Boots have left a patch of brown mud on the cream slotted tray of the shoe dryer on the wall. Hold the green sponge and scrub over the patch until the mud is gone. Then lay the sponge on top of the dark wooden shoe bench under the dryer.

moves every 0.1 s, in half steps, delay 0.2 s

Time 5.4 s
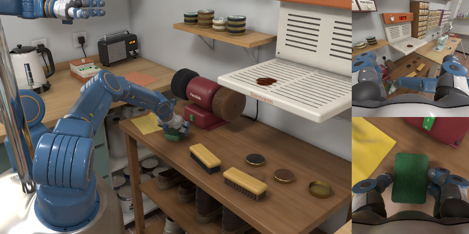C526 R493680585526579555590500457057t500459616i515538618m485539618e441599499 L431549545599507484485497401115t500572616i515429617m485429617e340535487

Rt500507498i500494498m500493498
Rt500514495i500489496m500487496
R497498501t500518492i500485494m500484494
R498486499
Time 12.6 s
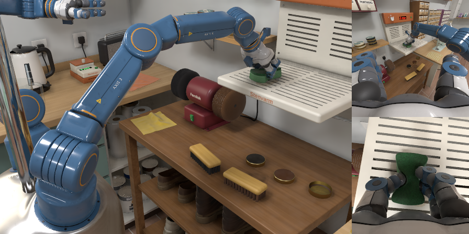C526 R568598531548578540564500423019t500479614i516518616m486524618e475561474 L432549545599507484485497401115t500572616i515429617m485429617e340535487

R473502443
R482486462
R478468483
R457458487
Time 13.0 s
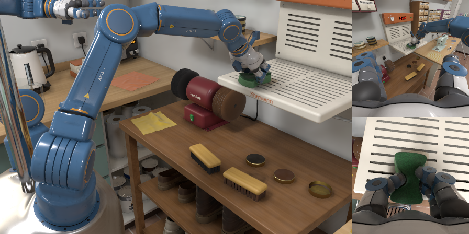C526 R558597520548578540564500423019t500479614i516518616m485523618e462548469 L431549545599507484484497401115t500572616i515429617m485429617e340535487

R436456482
R424462480
R426472481
R438484483
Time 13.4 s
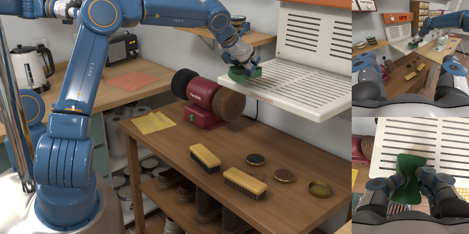C526 R548589517547579540564500423019t500479614i515518616m484523618e453541465 L431549545598507484484497401115t500572616i515429617m485429617e340535487

R454492488
R476498493
hold
hold
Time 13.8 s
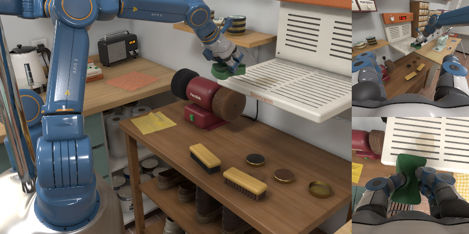C526 R536586514547579540564500423019t500479614i515518616m484523618e441535460 L431549545599507484484497401115t500572616i515429617m485429617e340535487

R500500500
R494500499
R473502503500498500500
R451506509500496500500
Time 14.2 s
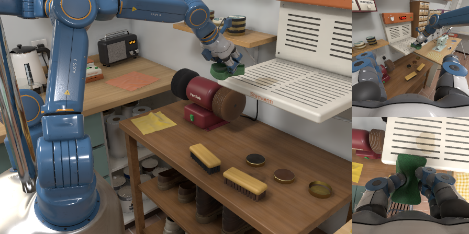C526 R536586513547579539564500423019t500479614i515518616m484523618e440535459 L432549545599507484485497401115t500572616i515429617m485429617e340535487

R433518517500494500500
R422532524500492500500
R424548533499490502500
R434562539497488501500
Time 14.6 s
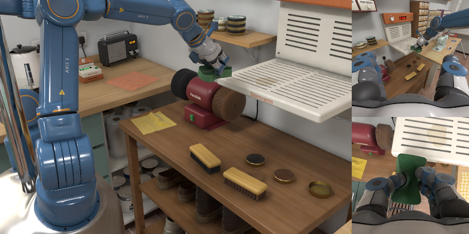C526 R524589516546579541567500426019t500479614i515518616m484523618e434534457 L431549545599507484484497401115t500572616i515429617m485429617e340535487

R447572546498486499500e488512516
R455576550500486500500e503514523
R462578554499486502500e519516527
R468578556499484502500e529518530
